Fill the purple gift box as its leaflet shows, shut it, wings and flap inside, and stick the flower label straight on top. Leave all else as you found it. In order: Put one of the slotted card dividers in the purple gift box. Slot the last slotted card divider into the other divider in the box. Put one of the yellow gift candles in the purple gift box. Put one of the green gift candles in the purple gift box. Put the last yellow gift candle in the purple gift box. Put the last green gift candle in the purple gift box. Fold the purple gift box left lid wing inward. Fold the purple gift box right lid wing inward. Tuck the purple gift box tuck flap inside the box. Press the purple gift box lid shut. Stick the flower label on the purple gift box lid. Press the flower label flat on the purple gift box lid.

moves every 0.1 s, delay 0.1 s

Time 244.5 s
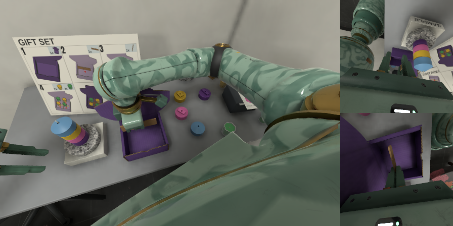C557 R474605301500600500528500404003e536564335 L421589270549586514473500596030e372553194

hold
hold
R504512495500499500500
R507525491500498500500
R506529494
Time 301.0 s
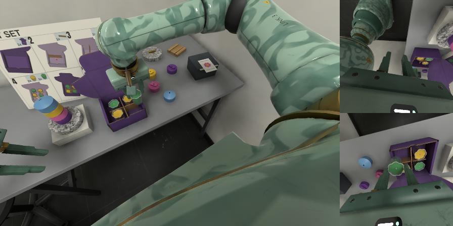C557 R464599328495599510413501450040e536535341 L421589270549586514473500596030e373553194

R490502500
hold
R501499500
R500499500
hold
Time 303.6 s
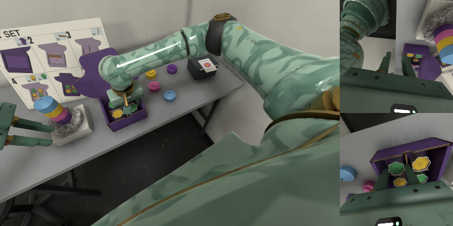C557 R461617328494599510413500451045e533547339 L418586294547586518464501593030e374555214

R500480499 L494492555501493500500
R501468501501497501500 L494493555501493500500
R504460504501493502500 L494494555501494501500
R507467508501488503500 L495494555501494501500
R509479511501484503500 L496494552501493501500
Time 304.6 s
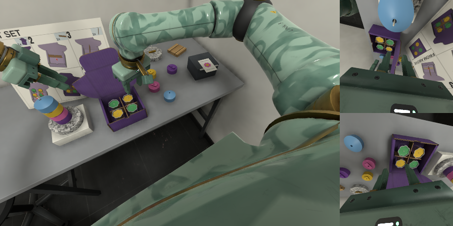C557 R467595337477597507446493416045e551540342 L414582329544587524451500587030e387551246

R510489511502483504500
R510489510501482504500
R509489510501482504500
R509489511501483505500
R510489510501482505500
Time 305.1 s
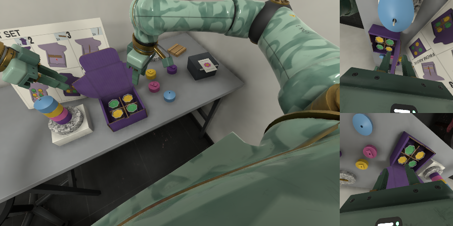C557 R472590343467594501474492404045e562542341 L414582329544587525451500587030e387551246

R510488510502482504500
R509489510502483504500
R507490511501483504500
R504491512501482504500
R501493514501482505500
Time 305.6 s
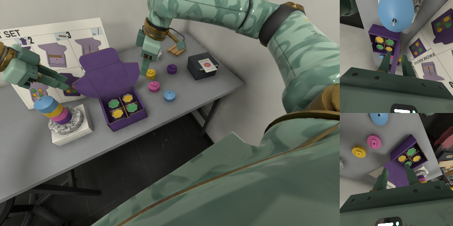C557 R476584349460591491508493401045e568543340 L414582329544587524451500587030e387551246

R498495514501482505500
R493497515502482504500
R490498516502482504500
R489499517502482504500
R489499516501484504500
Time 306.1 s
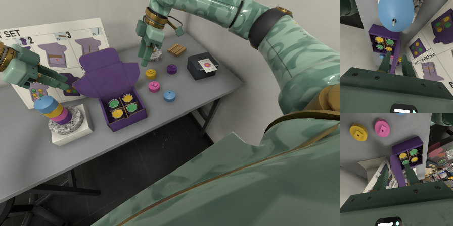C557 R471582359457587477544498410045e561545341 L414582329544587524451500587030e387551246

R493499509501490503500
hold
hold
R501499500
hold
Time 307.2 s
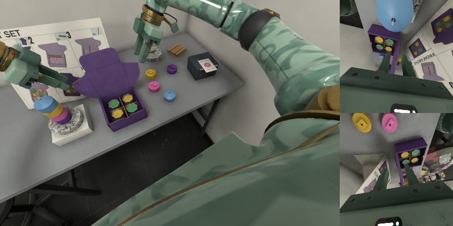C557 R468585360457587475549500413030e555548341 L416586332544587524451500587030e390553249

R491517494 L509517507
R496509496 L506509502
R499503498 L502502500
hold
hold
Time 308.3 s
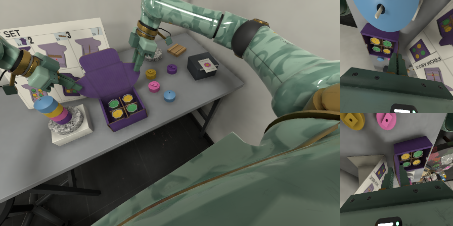C557 R465592357456587476548500412002e554551341 L419592334544587524452500588003e392555250

hold
hold
R501499499500504500500 L501499498500496500500
R502499497500510501500 L503499496500489500500
R503499494501515501500 L504499494500485500500
R503499493500517501500 L504500494500483499500
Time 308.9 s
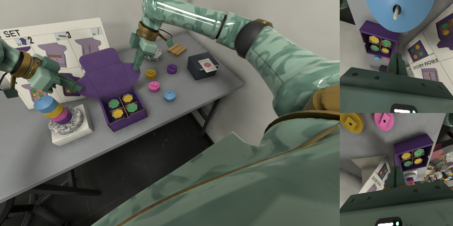C557 R465592356453587482536500407002e558551340 L420592333540587531440499580003e389557246

R502499494500517501500 L505500495500483499500
R501499494500517501500 L505499495499483499500
R501499493500517501500 L505499495499483499500
R501499493500517501500 L506499495500483500500
R500499493501517501500 L506500495500483500500
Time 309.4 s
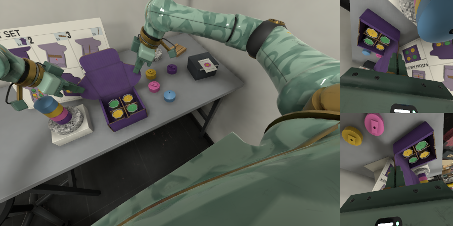C557 R466592352449586500500501400002e564551340 L422592331526586544415499553003e385558240

R500499493501517501500 L506500496500483500500
R500499493501517501500 L506500496500483500500
R499499493501517501500 L507500496500483500500
R499499493501517501500 L507501496500484500500
R498499493502517502500 L507501497501484500500
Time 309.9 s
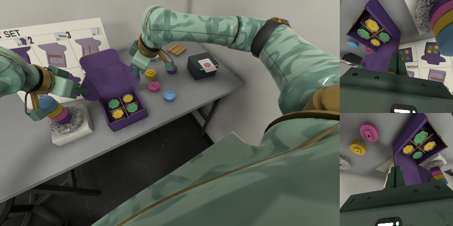C557 R466592349451586516471502404002e565550340 L425592329512585551404498527003e384557239

R498500492502517502500 L507501497502483500500
R498500492502516502500 L508500497502483500500
R498500492502516502500 L508501497502484500500
R497500492503516503500 L508501498502484500500
R497501492503516503500 L508501498503484500500
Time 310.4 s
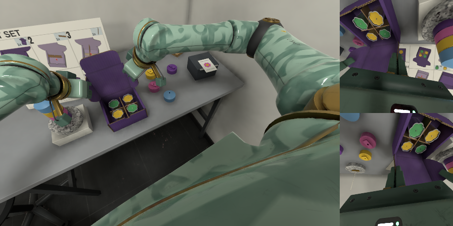C557 R465593345457583537439503421002e560551340 L429592327491582556401496490003e386557242

R496501492503516504500 L508501498504484500500
R496501492503516504500 L509502498504484500500
R496501491504516505500 L509503499504484500500
R496502491504516505500 L509503499505484499500
R496502491504515506500 L509503498506484499500
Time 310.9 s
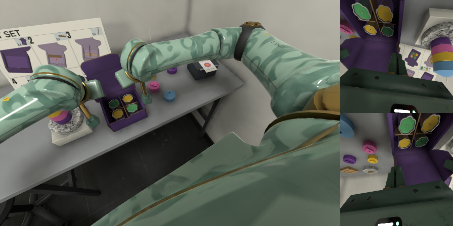C557 R464594341465577553418502443002e549553340 L433594327474577558408498461003e392560249

R498504491507511507500 L509505497508488502500
R501507490512504508500e494513496 L508508494512495505500
R503508490514500508500 L507509492514500507500
R503508490514499507500 L506509491513501507500
R502508491513499506500 L505509492511501507500
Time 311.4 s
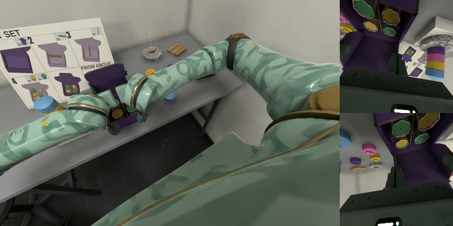C557 R465598337461557572412499453002e546561338 L436598323460557572413500451003e396568248

R502508492511499505500 L505509493510501506500
R502506494508498503500 L505507495507501504500
R501503496504498501500 L504504498503501502500
L503501499
hold
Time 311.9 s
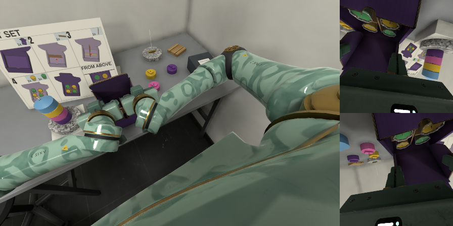C557 R466600335458548577412499452002e547566336 L437600321457548576413501451003e397572246

hold
L502500500499502500540
L502500500499502500540
L501500500500501501540
L500500500500500501515
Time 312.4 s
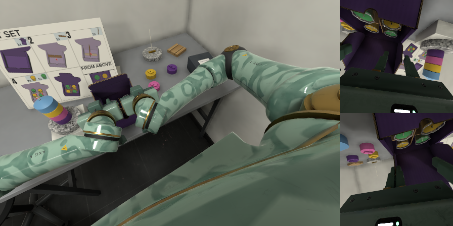C557 R466600335457549576413500451002e547566336 L438600322458548577412500452056e397572246

hold
hold
L500494494
L501485484499501501500e495498495
R500499500501499499500 L500481481496504503500
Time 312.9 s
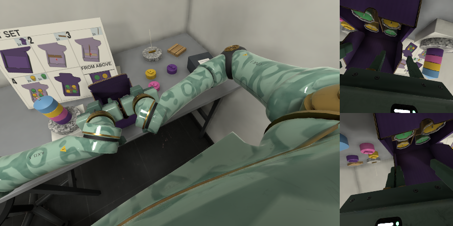C557 R466600335457549576413500451002e547566336 L438597318458549577412499452058e396572245

R501499500502497498500 L496481486491506507500
R502499501502495497500 L493484493488508509500
R502499501502495497500 L493486497488509509500
R502499501503496498500 L492487498488509509500
L492489499488510508500e489476501
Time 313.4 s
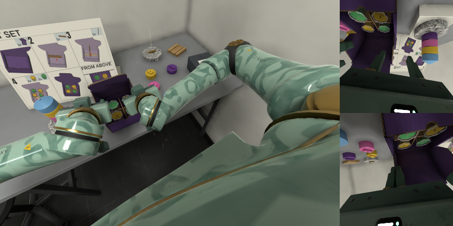C557 R466600335453549573417505444002e549562338 L435589314462558572408478469058e391563245

L492490501488511507500
L492491503488511507500
L492492505488511506500
L493493506488512505500
L493494506488512505500
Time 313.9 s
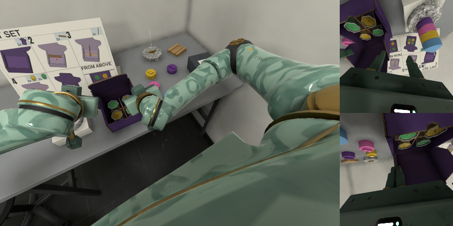C557 R466600335453549574417505444002e550562338 L430584317469569565407463496058e386552244

L493494507488512505500
L493494507488512504500
L493494507488512504500
L493494507489513504500
L493494507488513504500
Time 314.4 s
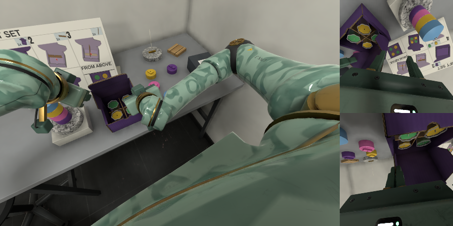C557 R466600335453549574417505444002e550562338 L426581321477581555413458526058e385545244

L493494506488512504500
L494493507489512504500
L495493507489513504500
L498493507488513504500
L501493509488512504500
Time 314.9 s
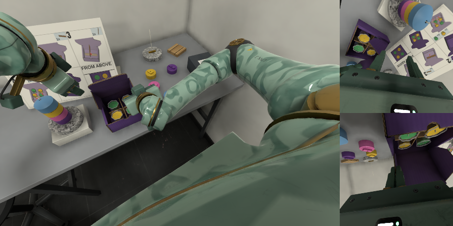C557 R466600335453549574417505444002e550562338 L423577325483591538428462558058e387540248

L505492510488512503500
L514490512488512501500
L528487515488512499500
L539486518488512498500
L543486519487511497500
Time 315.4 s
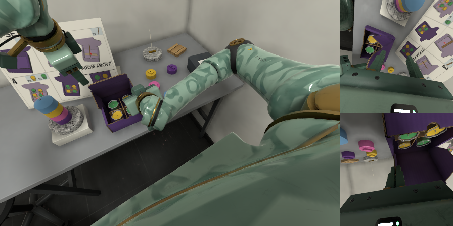C557 R466600335453549574417505444002e550562338 L434572332489597521442477578058e401532262

L542492514488510496500
L537505506492508497500
L527515497494505498500
L517516488494502497500
L511518484494500496500
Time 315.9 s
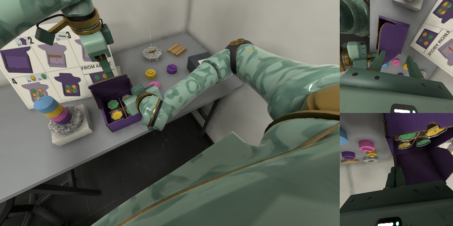C557 R466600335453549574417505444002e549562338 L451575334497600505452494587057e415531271

L508522485493500496500
L506524489493500495500
L503525494493500495500
L501523498494500497500
L499519502497500499500
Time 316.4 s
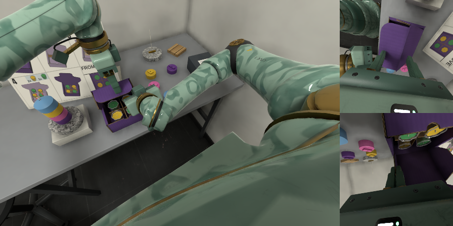C557 R467600335453549574417505444002e550562338 L454587330504600492452509587058e416538271

L498514503
hold
hold
hold
R500499500500500500510
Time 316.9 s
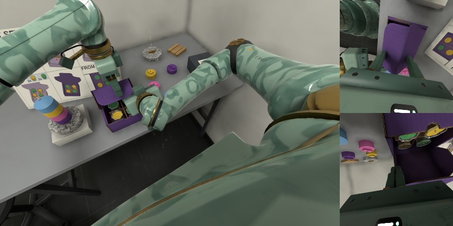C557 R466600336453549574417505444004e550562338 L453590331505600491452510587058e417540272

L500501500500500500500
L500501500
hold
R501497497e498498501
R502493493e498499500
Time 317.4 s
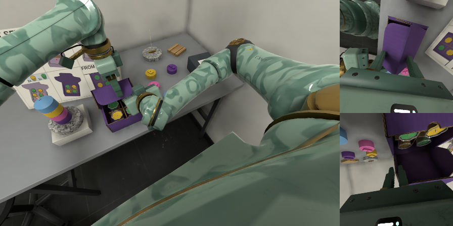C557 R467599335453549574417506444012e549562338 L453590331505599491453511587059e417540272

R506489490498502502500e500504498
R510486489495507505500e502510496
R514488495490508506500e511504499
R517494506485504506500
R518502515483500504500 L500503500
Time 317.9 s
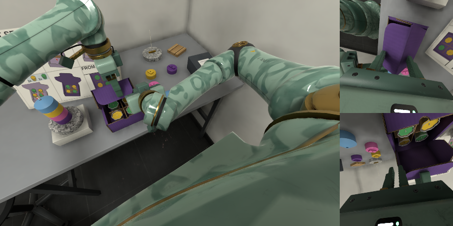C557 R474596334455558568413490451012e555562338 L453591331505599491453511587058e418540272

R513502519482498502500 L500505500
R505502522482496501500 L500506499
R497502525483495499500 L500507499502499501500
R492502528483494498500 L500507499503499502500
R491502528482494498500 L500507498504500502500
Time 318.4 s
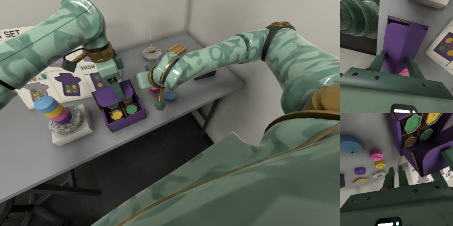C557 R473597347451577542417474450012e570550339 L454593330503600494452507587059e416542271

R492501527482494499500 L500507498504500502500
R492501527483494499500 L500507498504500502500
R492501527483493498500 L500507498504500502500
R491500527483493498500 L500508498504499502500
R489501524483494498500 L500508498505499502500e495510496
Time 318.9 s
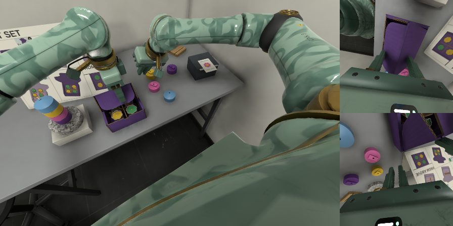C557 R469597361450586513421462451012e567546340 L454596329499600501452499588059e413544270

R486506518483494498500 L500507498505500502500
R479514505484494499500 L500507498505500503500
R470524490487495499500 L500508498505500503500
R465531479489496498500 L500508497505500503500
R463532476490496498500 L500507497506500503500
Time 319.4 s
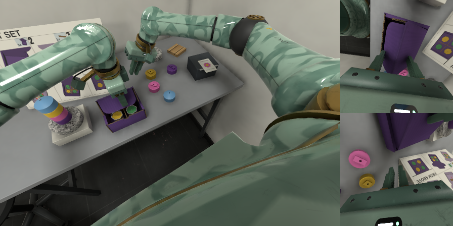C557 R455607361453587483425451456012e547551341 L455600328494599510453488587059e411548268

R467529477491497499500 L500506497506499503500
R473524477492497499500 L500506497507499504500
R481516480494498498500 L501507497507500504500
R486511483497498498500 L501507497506500504500
R491507488498498499500e489500497 L501505498505500503500
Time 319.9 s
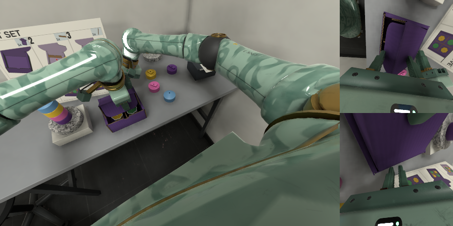C557 R442619350457585469426447459012e530558336 L456603327487597523454474585059e409550266

R497503494e496498500 L500503499
Re501499501
hold
hold
hold
R500499500500500500524 L498504497504500502500
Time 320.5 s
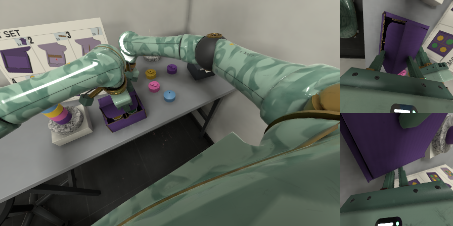C557 R441619348457584468426447459012e529557336 L456603326486596525454472584059e409551266

L496508495508500504500
L497510496507500503500
L499509498504500502500
L499508499500500500500
L499508499496500498500
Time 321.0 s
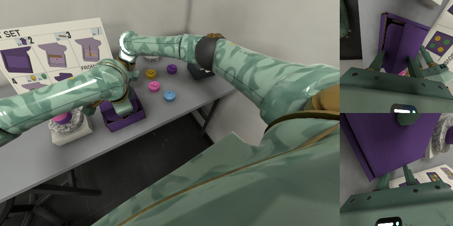C557 R441619348457584468426447459036e529557336 L455607325482592534456462581059e407554264

L499507499493500497500
L500505498491500496500
L502504495488500494500
L503503493487500493500
R500500499e500508497 L503501495492500495500
